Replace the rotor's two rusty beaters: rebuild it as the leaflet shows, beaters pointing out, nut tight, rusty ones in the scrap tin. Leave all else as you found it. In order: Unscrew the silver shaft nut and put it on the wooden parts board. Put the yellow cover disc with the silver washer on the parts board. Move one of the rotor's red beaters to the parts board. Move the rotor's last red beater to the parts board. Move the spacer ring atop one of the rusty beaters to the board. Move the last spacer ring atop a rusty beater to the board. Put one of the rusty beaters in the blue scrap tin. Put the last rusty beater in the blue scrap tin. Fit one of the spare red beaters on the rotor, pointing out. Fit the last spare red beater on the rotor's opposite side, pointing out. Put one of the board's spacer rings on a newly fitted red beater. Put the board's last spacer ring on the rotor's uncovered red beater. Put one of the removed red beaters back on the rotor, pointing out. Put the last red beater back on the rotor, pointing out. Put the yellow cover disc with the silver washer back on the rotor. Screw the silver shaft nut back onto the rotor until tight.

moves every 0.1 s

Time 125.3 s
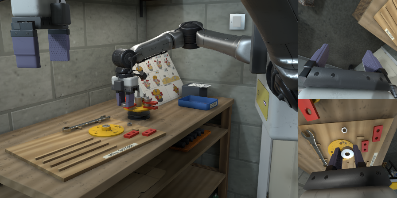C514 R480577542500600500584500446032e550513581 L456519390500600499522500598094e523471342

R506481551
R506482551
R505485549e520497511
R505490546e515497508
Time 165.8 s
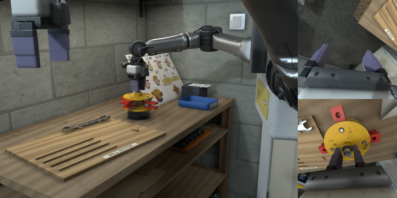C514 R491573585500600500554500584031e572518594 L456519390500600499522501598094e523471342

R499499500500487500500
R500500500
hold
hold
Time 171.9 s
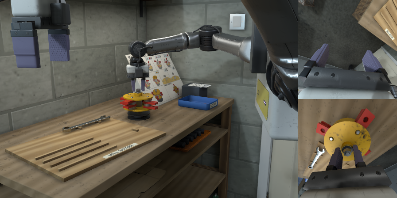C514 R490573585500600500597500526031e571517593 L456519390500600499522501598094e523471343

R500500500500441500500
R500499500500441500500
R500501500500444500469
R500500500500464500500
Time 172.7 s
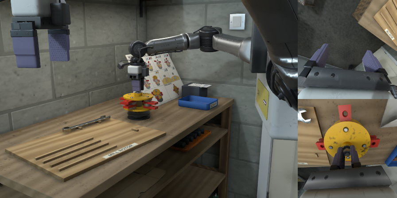C514 R490573585500600500544500590018e572518594 L456519390500600499522501598094e523471342

R500501500500504500500
R500501500500524500500e499496499
R500501500500546500500
R500501500500557500500
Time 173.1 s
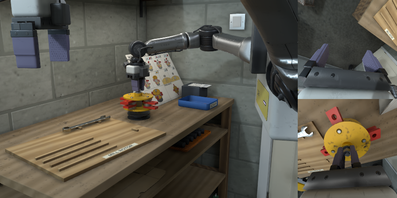C514 R490573586500600500578500562018e571517593 L456519390500600499522500598094e523471343

R500501500500559500500
R500501500500560500500e499495499
R500501500500560500500
R500501500500559500500
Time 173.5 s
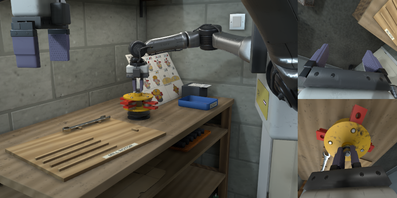C514 R491573586500600500598500480018e571516593 L456519390500600499522501598094e523471343

R500501500500559500500
R500501500500560500500
R500501500500560501500e499495499
R500501500500559501500
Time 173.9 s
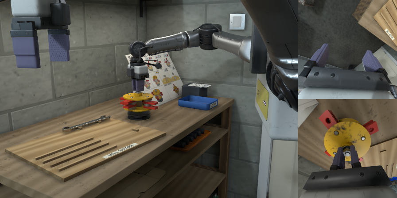C514 R491573585500600500547500412018e571515593 L456519390500600499522500598094e523471343

R500501500500559500500
R500501500500560500500
R500501500500560500500
R500501500500559500500e499495499
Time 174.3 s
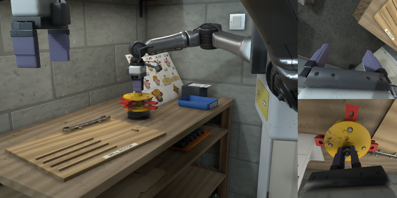C514 R491573585500600500463500407018e571515593 L456519390500600499522501598094e523471343

R500501500500559500500
R500501500500559500500
R500501500500559500500
R500501500500560500500
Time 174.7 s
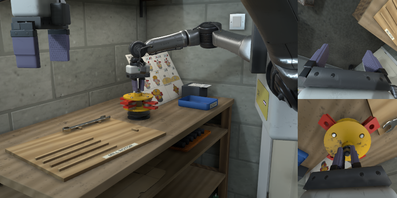C514 R491573585500600500405500468018e571513593 L456519390500600499522501598094e523471343

R500501500500560500500e499496499
R500501500500559500500
R500501500500559500500
R500501500500559500500e498497499
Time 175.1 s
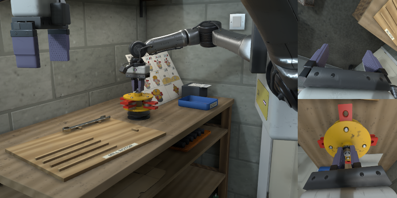C514 R490573585500600500415500552018e571512593 L456519390500600499522501598094e523471342

R500501500500555500500
R500501500500536500500
hold
hold
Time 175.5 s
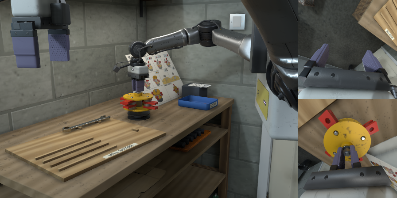C514 R490573585500600500444500583018e571511592 L456519390500600499522501598094e523471342

hold
R500501500500500500513
hold
hold
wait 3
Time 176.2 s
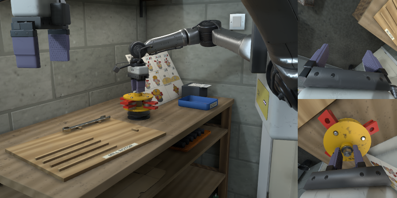C514 R490574585500600500444500583031e570511592 L456519390500600499522501598094e523471342

R500499500500486500500
R500499500500463500500
R500500500500447500500e500500500
R500500500500442500500
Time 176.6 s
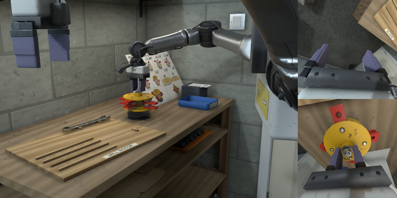C514 R491574585500600500413500550031e571512592 L456519390500600499522501598094e523471342

R500500500500441500500
R500500500500440500500
R500500500500440500500
R500500500500441500500e500501500
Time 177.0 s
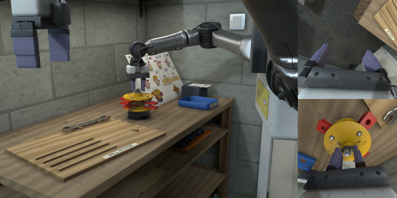C514 R490574585500600500406500466031e571514593 L456519390500600499522501598094e523471342

R500500500500441500500
R500500500500441500500
R500500500500441500500
R500500500500441500500e500500500
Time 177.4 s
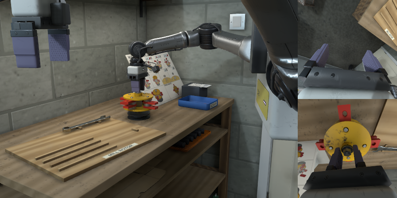C514 R490574585500600500465500406031e571515593 L456519390500600499522501598094e523471343

R500500500500440500500
R500500500500440500500
R500501500500441500500
R500500500500441500500e500500500
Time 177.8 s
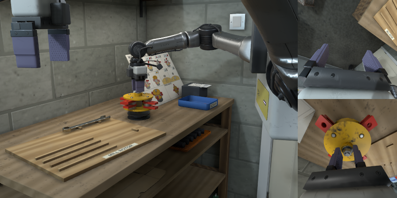C514 R490574585500600500550500413031e571516593 L456519390500600499522501598094e523471343

R500500500500441500500
R500499500500440500500
R501500500500440500500
R500500500500440500500
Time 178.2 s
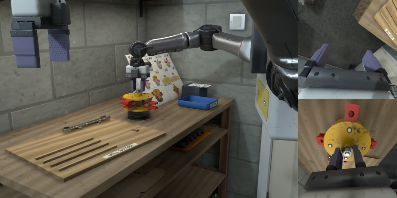C514 R491574585500600500598500483031e571517593 L456519390500600499522501598094e523471343

R500500500500441500500e499500500
R500500500500441499500
R500500500500441500500
R500501500500441500500
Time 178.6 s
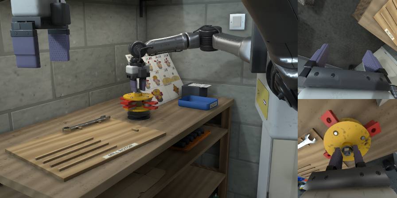C514 R491574585500600500577500564031e571517594 L456519390500600499522501598094e523471342

R500500500500453500469e500501500
R500500500500476500500
hold
R500500500
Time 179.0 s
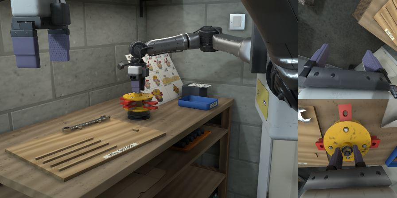C514 R491574585500600500543500590031e572518594 L456519390500600499522501598094e523471343

hold
hold
hold
hold
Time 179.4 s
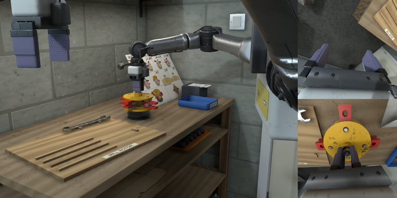C514 R491574585500600500543500590018e572518594 L456519390500600499522501598094e523471343

R500500500500513500500
R500500500500536500500
R500500500500553500500e498496499
R500500500500559500500
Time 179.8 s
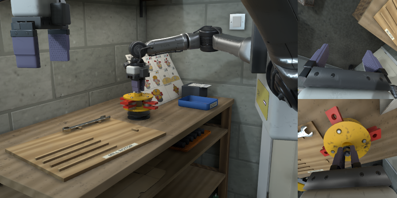C514 R491574585500600500578500562018e571517594 L456519390500600499522501598094e523471342

R500500500500560500500
R500500500500559500500
R500500500500559500500e498496499
R500500500500559500500
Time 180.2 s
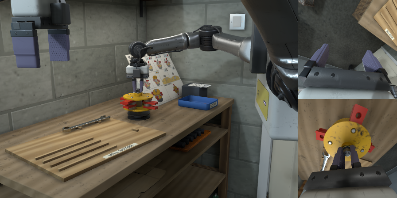C514 R490574585500600500598500480018e571516593 L456519390500600499522501598094e523471343

R500500500500559500500
R500500500500560500500
R500500500500560500500e500495499
R500500500500560500500
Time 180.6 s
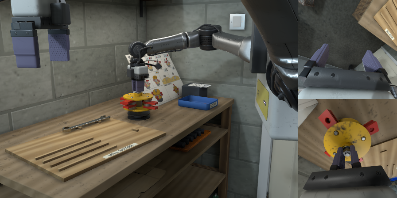C514 R490574585500600500547500412018e571515593 L456519390500600499522501598094e523471343

R500500500500559500500
R500500500500559500500
R500500500500559500500
R500500500500560500500e500495499
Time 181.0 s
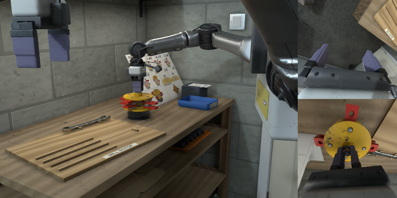C514 R490574585500600500464500407018e571515593 L456519390500600499522501598094e523471343

R500500500501560500500
R500500500501559500500
R500500499500559500500
R500500499500559500500e500495499
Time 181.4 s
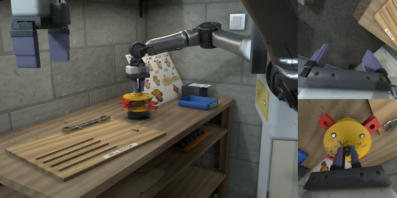C514 R490574586500600500405500468018e571514593 L456519390500600499522501598094e523471343

R500500499500559500500
R500500499500559500500
R500500499500560500500
R500500499500560500500e499496499
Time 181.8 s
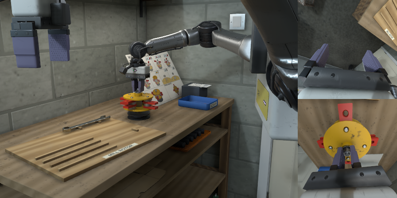C514 R491574586500600500415500552018e571512592 L456519390500600499522501598094e523471343

R500500499500546500500
R500500500500523500500
hold
hold
